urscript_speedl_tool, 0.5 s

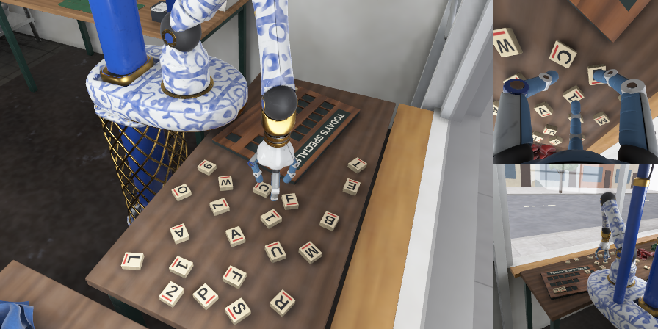R 71 708 669, 0 100 1, 86 0 -51, 63, tips 0 -39 147, 34 20 147, -34 20 147. Base. Camera 777, 0 69 72, 100 0 0

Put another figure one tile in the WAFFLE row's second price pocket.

speedl(in_tool([-0.089, 0.040, 0.020, -0.01, -0.01, 0.75]), a=5)
rq_move(143)
set_thumb([0.000, 0.000, 0.000])
set_index([0.000, 0.000, 0.000])
set_middle([0.000, 0.000, 0.000])
set_base([0.000, 0.000, 0.000])
